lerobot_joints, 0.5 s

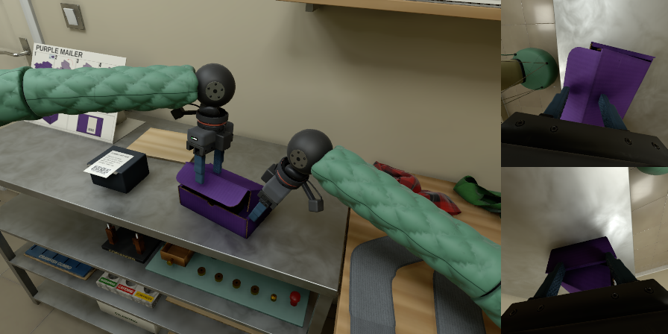R joints 86 36 -76 106 93 -77 -7, 765 -1 73, 9 41 -91, -97 23 1, 75. L joints 109 38 -97 100 110 -97 -41, 754 139 139, -13 3 -99, 97 -21 -13, 56. Torso joints 478. Base. Camera 242 -136 563, 78 26 -57, 35 -94 5
{"right_j1.pos": 85.9, "right_j2.pos": 35.9, "right_j3.pos": -75.9, "right_j4.pos": 105.7, "right_j5.pos": 92.9, "right_j6.pos": -77.2, "right_j7.pos": -7.3, "right_grip.pos": 68, "left_j1.pos": 108.5, "left_j2.pos": 38.5, "left_j3.pos": -97.1, "left_j4.pos": 99.8, "left_j5.pos": 110.3, "left_j6.pos": -96.8, "left_j7.pos": -41.3, "left_grip.pos": 51, "t1.pos": 478.3, "forward.pos": 0.0, "left.pos": 0.0, "turn_left.pos": 0.0}

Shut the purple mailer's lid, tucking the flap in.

{"right_j1.pos": 85.8, "right_j2.pos": 35.7, "right_j3.pos": -76.6, "right_j4.pos": 105.8, "right_j5.pos": 92.0, "right_j6.pos": -77.3, "right_j7.pos": -7.1, "right_grip.pos": 68, "left_j1.pos": 107.9, "left_j2.pos": 36.9, "left_j3.pos": -97.3, "left_j4.pos": 96.7, "left_j5.pos": 112.9, "left_j6.pos": -99.8, "left_j7.pos": -42.4, "left_grip.pos": 51, "t1.pos": 477.5, "forward.pos": 0.0, "left.pos": 0.1, "turn_left.pos": 0.0}
